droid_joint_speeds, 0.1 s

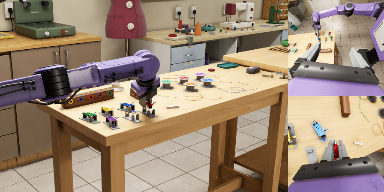R joints 97 17 73 26 113 74 -109, 771 -191 47, 39 46 -80, 92 -11 39, 19. L joints 144 60 73 89 128 96 -94, 452 185 371, 10 -81 -58, -95 10 -31, 94. Torso joints 607. Camera -115 -1246 486, 61 74 -29, 77 -64 1

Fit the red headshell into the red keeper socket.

[0.03, 0.01, 0.00, 0.02, -0.01, 0.02, 0.01, 0.81, 0.00, 0.00, 0.00, 0.00, 0.00, 0.00, 0.00, 0.00, 0.000]
